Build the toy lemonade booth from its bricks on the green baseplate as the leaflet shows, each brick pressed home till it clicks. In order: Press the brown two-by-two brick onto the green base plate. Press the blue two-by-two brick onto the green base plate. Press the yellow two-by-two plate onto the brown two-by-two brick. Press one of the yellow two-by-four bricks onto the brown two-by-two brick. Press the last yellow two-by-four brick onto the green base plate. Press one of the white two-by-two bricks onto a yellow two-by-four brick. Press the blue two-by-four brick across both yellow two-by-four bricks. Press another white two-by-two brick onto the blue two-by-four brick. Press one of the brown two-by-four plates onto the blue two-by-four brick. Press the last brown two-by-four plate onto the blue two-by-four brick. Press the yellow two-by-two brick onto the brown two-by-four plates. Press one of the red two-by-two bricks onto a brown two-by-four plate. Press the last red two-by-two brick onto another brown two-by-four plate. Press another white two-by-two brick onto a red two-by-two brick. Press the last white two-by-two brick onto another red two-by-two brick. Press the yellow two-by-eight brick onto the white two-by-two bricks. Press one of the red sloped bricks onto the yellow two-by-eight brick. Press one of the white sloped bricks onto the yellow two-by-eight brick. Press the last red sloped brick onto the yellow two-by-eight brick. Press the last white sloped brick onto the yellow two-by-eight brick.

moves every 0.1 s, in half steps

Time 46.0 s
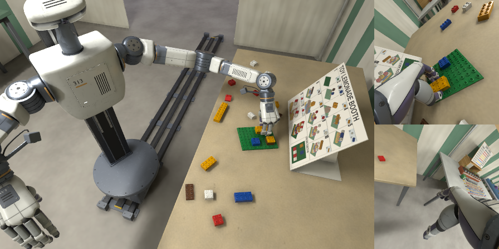C549 R406642299500600500564500423096t515488623i521606624m504606625r487607622l472604602e324642322 L579704416503600496492504600026t513474623i523434625m506433625r490457556l478458551e514660490

L502500501t500501500i500499500m500499500
L501494503498502503500t499502500i499497500m500497500
L500472504487504502500t499503499i499496500m500496500
L502454504478506501500
L504462505483504501500i500499500m499500500
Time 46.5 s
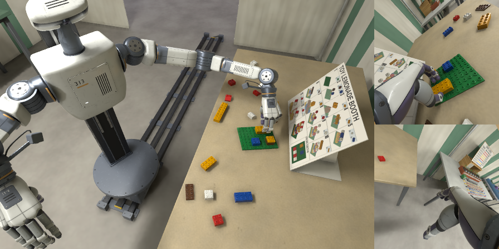C549 R407641299500600500564500424096t515488623i521606624m504606625r487607622l472604602e324642322 L580698417501599488495512599034t513478623i522429625m506429625r490457556l478458551e514660492

L501486503492502502500t501501501i501500500m500501500r500500503l500501501
Lt502501501i501500500m501500500r500501504l501502505
Lt502500501r500502507l500502504
L500500500i500499500r500501504l501501505
Lt501489500i500511500m500511500r500501505l501501505
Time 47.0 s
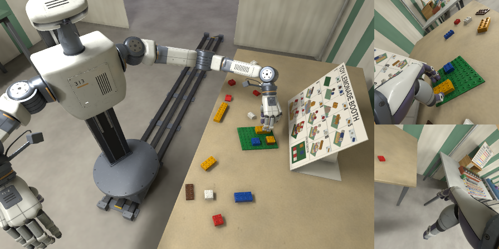C549 R407642299500600500564500424096t515488623i521606624m504606625r487607622l472604602e324642322 L580697417500599486495514599034t514478624i523429625m506429625r490459563l479461556e514659492

Lt501488500
Lt500489500i500510500m500510500l500500502
Lt501492498i500504499m500503499
Lt500499500i500502500m500502500
Lt501493498i499504499m500504499
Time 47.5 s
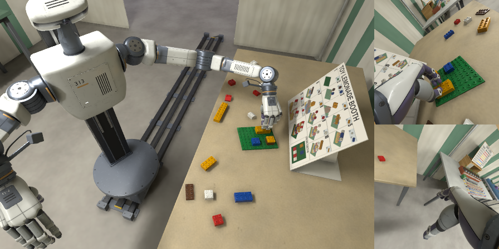C549 R407642299500600500564500423096t515488623i521606624m504606625r487607622l472604602e324642322 L580697417500599486495514599008t515465623i523441625m506441625r490459566l479461559e514659492

Lt502481493i498510497m499510496r500500497l500500498
Lt500499500i500501500m500501500r500501500l501500500
Lt500493498i500504499m500504499r500500499l500500499
Lt499509503i501496501m501495502r500500502l500500501
Ll500500501
hold
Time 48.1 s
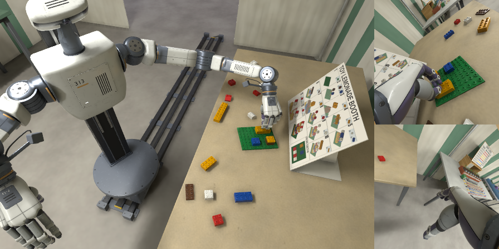C549 R407642299500600500564500423096t515488623i521606624m504606625r487607622l472604602e324642322 L580697417500599486495514599004t515462623i523443625m507443624r490460566l479461559e514659492

L500502500m500498501
L500504500
L500516500
L500534500
L500542500
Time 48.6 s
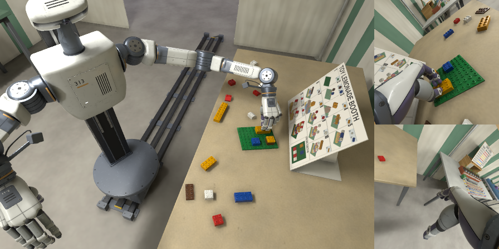C549 R407642299500600500564500424096t515488623i521606624m504606625r487607622l472604602e324642322 L580699417500599485495515599008t515465624i524441625m507442625r490460566l479461560e514660492

L500546500
L500548500t500497500i500501500m500501501
Lt501492498i499504499m500504499r500500498l500500498
L503526499t502486495i499507497m499507497r500500497l501500497
L501494498r500500497
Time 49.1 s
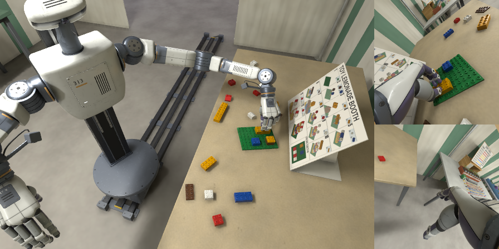C549 R406641299500600500564500424096t515488623i521606624m504606625r487607622l472604602e324642322 L580700417501599485495515599005t515462623i524440626m506445623r490460564l479461558e514661492

L502476497t502490497i499508498m500502500r500500497l501499497e504482505
L501474498t501490497r500500497
Li498509497r500500497l500500498
Lt499509503i500497501m500495502r500500502l500500502
hold
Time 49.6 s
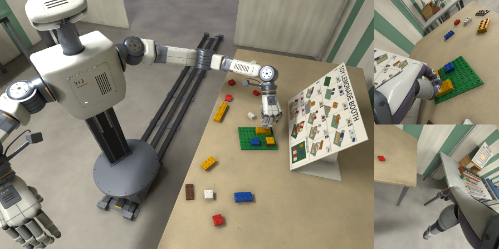C549 R406641299500600500564500423096t515488623i521606624m504606625r487607622l472604602e324642322 L579696417500599486495514599000t516456622i523445624m506445624r490460561l479460555e515659492

Lr500501503l500500502
Lt500503501r500500502l500500502
Lr500500502
L497496498t500508500i500492500m500492500l500500502
L489484491500496500500t500520500i500481500m500480500r500500501
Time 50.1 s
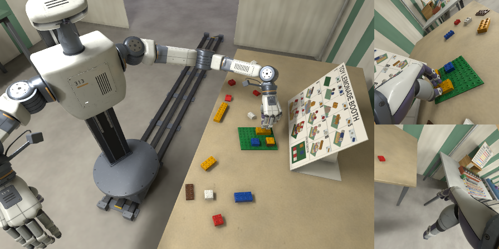C549 R407642299500600500564500423096t515488623i521606624m504606625r487607622l472604602e324642322 L580696417500599486495514599011t515466624i523440625m506440625r490460565l479460559e514659492

L474474482503492499500t500520500i500480500m500480500
L448474466504484500500
L424486451504478500500
L413498442504474500500
L409504438504474500500
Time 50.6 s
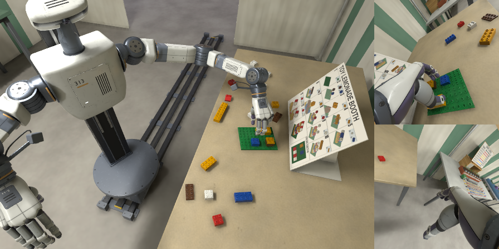C549 R407642299500600500564500424096t515488623i521606624m504606625r487607622l472604602e324642322 L566692408502599490481511598051t515486624i523420625m506420625r490460566l479460559e513657500

L409504438503474502500
L407506438505474503500
L407506438505472503500
L408506436505472503500
L409506438505472503500
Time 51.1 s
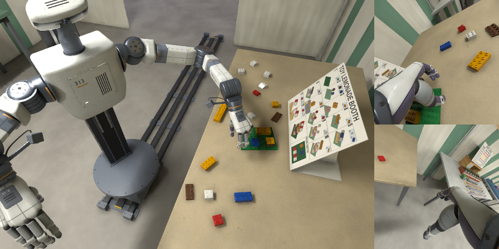C549 R407642299500600500564500423096t515488623i521606624m504606625r487607622l472604602e324642322 L543693393503600495459506591051t515486624i523420625m506420625r490460566l479460559e513660497

L409506438505472503500e505524438
L408506436505472503500
L413508440505474503500
L424512449503478502500
L439512458503482502500
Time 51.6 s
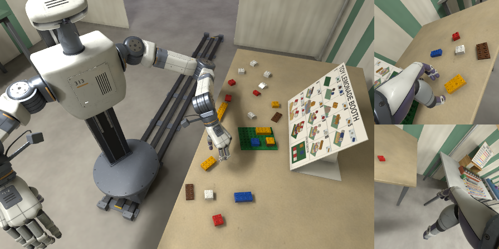C549 R407642299500600500564500423096t515488623i521606624m504606625r487607622l472604602e324642322 L521695378501600499439502579051t515486624i523420625m506420625r490460566l479460559e513667479

L458514472502488501500
L477514484502492501500
L491508495
hold
L500500500
hold
Lt500496500i500502500m500502500
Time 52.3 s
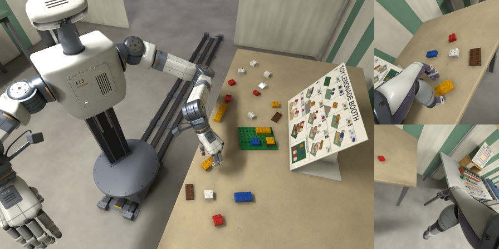C549 R407642299500600500564500424096t515488623i521606624m504606625r487607622l472604602e324642322 L515697374501600500434500575051t515486624i523420625m506420625r490460566l479460559e512670472

L500514500499500502500t500493500i500505500m500505500
L500532500
L500540500t500495500i500505500m500504500
L501532498t500496500i500505500m500504500
L500520500t500496500i500505500m500504500
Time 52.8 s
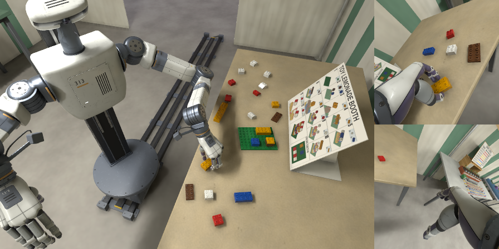C549 R407642299500600500564500423096t515488623i521606624m504606625r487607622l472604602e324642322 L515704374500600500434500575035t515478625i523428626m506427625r490460566l479460559e511673474

Lt500496500i500505500m500504500
Lt500496500i500505500m500504500
Lt500495500i500505500m500504500
Lt500500499i500501500m500504501
Lt501491498i500505499m500503499
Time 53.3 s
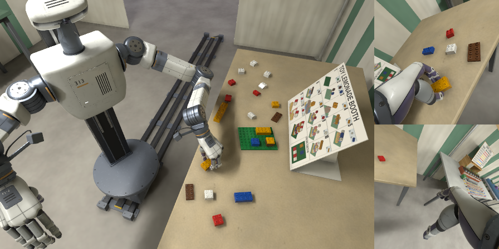C549 R407642299500600500564500423096t515488623i521606624m504606625r487607622l472604602e324642322 L515705374500600500434500575029t515476625i524432626m506432626r490460566l479460559e511673474

L503488502502502501500t502477493i499511496m500508496r500499498l500500498
L507472507500504500500t504466488i498517495m500513494r500500497
L529462522500512500500t504466487i498517494m499515494l501500497
L551466543499524502500i498518494r500500497
L574474564499532502500l501499498
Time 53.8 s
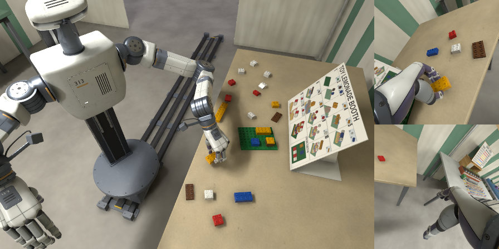C549 R407642298500600500564500423096t515488623i521606624m504606625r487607622l472604602e324642322 L522698380499600500443500582026t515473624i524433625m506432625r491460562l479460556e512669479

L583482574499538502500r500500497l500500498e509450592
L590486579499540502500r499500497l500500498
L593484578499540502500
L593488578500540500500r500499497l500499498
L592488580498540499500
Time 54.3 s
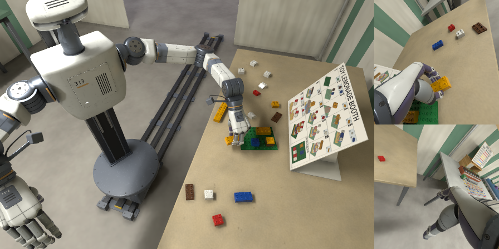C549 R407642299500600500564500424096t515488623i521606624m504606625r487607622l472604602e324642322 L544695399499600500474499597025t515473624i524433625m506432625r490459558l479459553e513658498

L594492581497542501500
L592494580499542502500i497518494m500515494r499499499l500499499
L574510564500534500500
L549528542500522500500
L527536521501512498500r500498499l500500499
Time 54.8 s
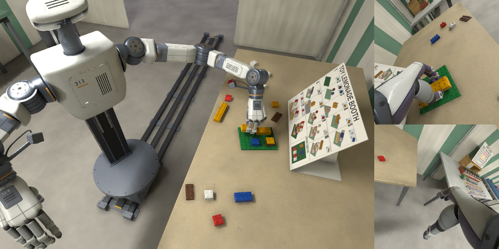C549 R407642299500600500564500423096t515488623i521606624m504606625r487607622l472604602e324642322 L563697415498600499501501600025t515473624i524433625m507432625r490458556l478458552e513657500

L509530508
L502518501
hold
L500502500
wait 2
L503504502500496500500
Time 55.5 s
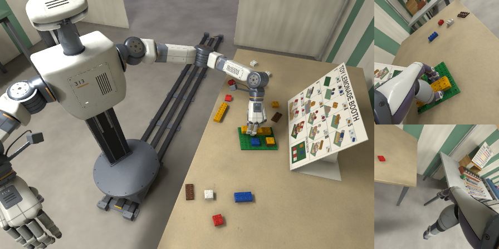C549 R407642299500600500564500423096t515488623i521606624m504606625r487607622l472604602e324642322 L563700415498600500502500600025t515473624i524433625m507432625r490457556l478458551e513658499

L507508504499494502500
L507510504
L503508502
L502506501
L500508500
